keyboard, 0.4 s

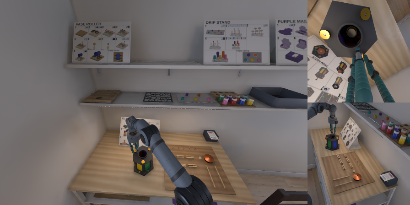R -155 759 579, 0 100 0, -6 0 -100, 31. Base. Camera 916, 0 47 88, 100 0 0

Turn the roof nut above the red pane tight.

> q51
